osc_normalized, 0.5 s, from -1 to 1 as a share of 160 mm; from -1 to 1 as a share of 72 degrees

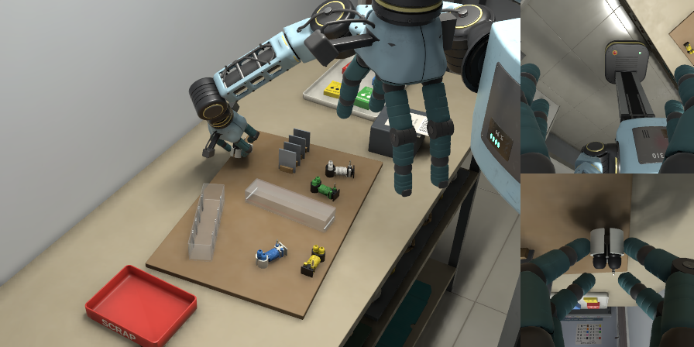R 375 -619 57, -40 -36 -84, 66 -75 0, 26, tips 19 -21 131, 19 21 131, -19 18 131, -19 -20 131. L 463 197 634, 0 0 -100, 0 -100 0, 112, tips 19 66 131, 19 -66 131, -19 -66 131, -19 66 131. Base. Camera 766 705 1040, -25 -75 -61, -95 32 0

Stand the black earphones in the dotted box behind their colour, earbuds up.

[-0.180, -0.150, 0.031, 0.304, -0.335, -0.001, 0.57, 0.000, 0.000, 0.000, 0.000, 0.000, 0.000, 0.000, 0.000, 0.000, 0.000, 0.000, 0.000, -0.003, -0.002, 0.002, 0.000, 0.000, 0.000, -1.00, 0.000, 0.000, 0.000, 0.000, 0.000, 0.000, 0.000, 0.000, 0.000, 0.000, 0.000, 0.000, 0.000, 0.000, 0.000]
